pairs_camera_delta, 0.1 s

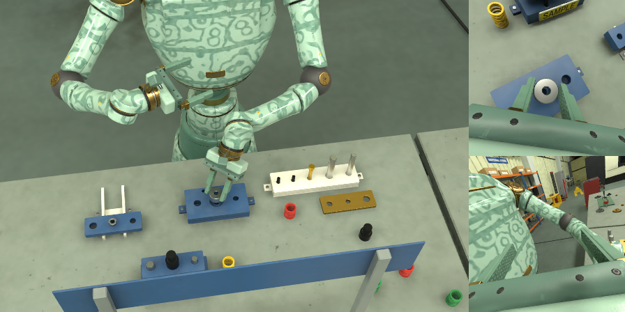R -98 -203 1566, 85 -39 36, 52 75 -42, 110. L -53 105 1703, -30 87 39, -85 -43 30, 39. Base. Camera 1528, 0 -58 -82

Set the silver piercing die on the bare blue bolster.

R: position x=+1 y=+0 z=+0 | L: position x=+0 y=+3 z=+4 rotation rx=-0.1 ry=+0.0 rz=+0.6 grip=-39 | base forward=+0 left=+0 turn_left=+0.0
